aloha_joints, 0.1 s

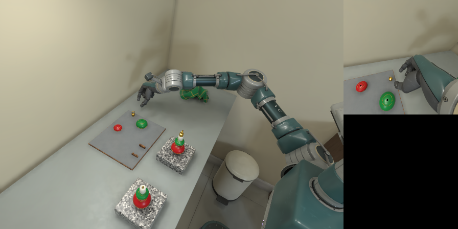R joints 106 36 -108 78 71 -52 91, 739 -127 880, 22 39 -89, 87 -49 0, 18, tips 15 24 125, 16 70 125, 7 43 74, -10 40 66, -21 39 60. Torso joints 500. Camera 286 387 1429, 35 -66 -67, -81 -57 14
[1.856, 0.624, -1.891, 1.363, 1.244, -0.904, 1.584, 0.18, 0.015, 0.024, 0.125, 0.016, 0.070, 0.125, 0.007, 0.043, 0.074, -0.010, 0.040, 0.066, -0.021, 0.039, 0.060, 0.500]

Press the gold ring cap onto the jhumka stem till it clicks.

[1.810, 0.592, -1.890, 1.296, 1.227, -0.876, 1.586, 0.18, 0.015, 0.023, 0.125, 0.015, 0.070, 0.125, 0.006, 0.043, 0.074, -0.010, 0.040, 0.066, -0.021, 0.039, 0.060, 0.500]
